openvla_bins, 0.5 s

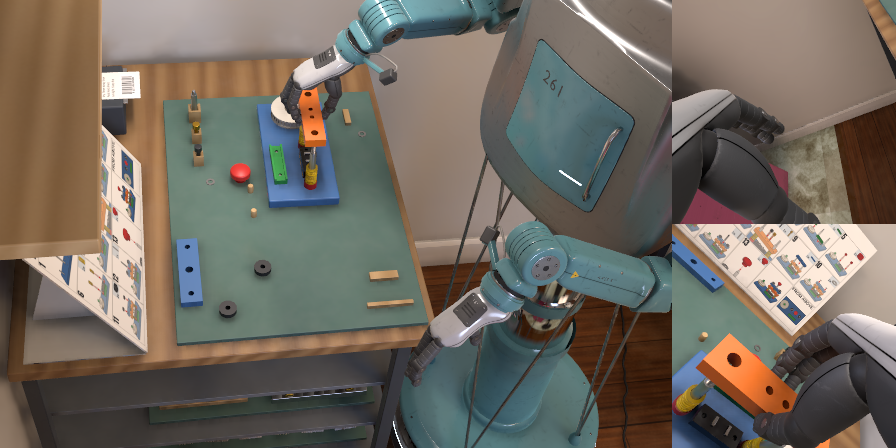R -45 -196 1693, -12 64 76, -98 4 -19, 30, tips 15 23 124, 24 68 125, 6 68 126. L 161 195 1413, -8 65 76, 83 -37 41, 96, tips 15 12 123, 21 -106 124, 4 -106 125. Base. Camera 2105, 8 -65 -76

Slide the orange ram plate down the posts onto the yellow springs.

126 140 143 128 127 127 42 128 128 128 128 128 128 128 128 128 128 128 128 128 128 128 255 128 128 128 128 128 128 128 128 128 128 128 128
